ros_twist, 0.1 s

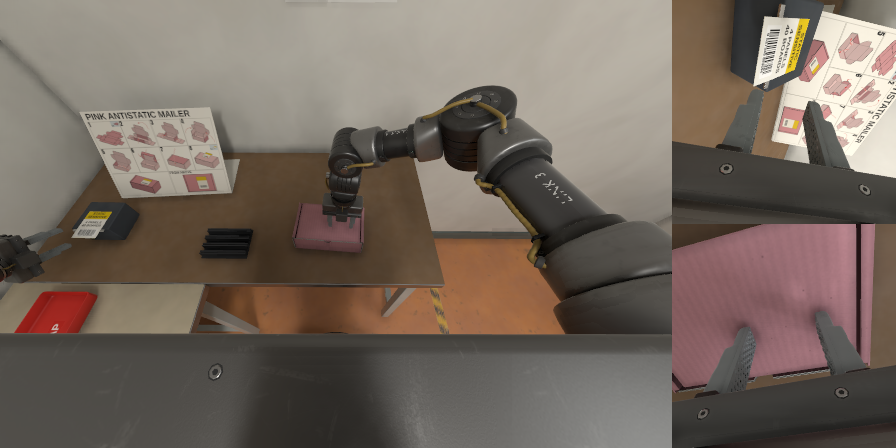R 513 -14 885, 1 3 -100, -8 -100 -3, 56. L 423 774 939, 84 -9 -53, 53 1 85, 38. Base. Head 0 58. Camera 119 1 1508, 53 0 -85, 0 -100 0

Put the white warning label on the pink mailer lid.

right_twist: {linear: {x: 0.000, y: 0.000, z: 0.000}, angular: {x: 0.00, y: 0.00, z: 0.00}}
right_gripper: {position: 0.056}
left_twist: {linear: {x: 0.007, y: 0.002, z: -0.027}, angular: {x: 0.00, y: 0.00, z: 0.00}}
left_gripper: {position: 0.038}
cmd_vel: {linear: {x: 0.000, y: 0.000}, angular: {z: 0.00}}
head: {pan: 0.00, tilt: 0.00}
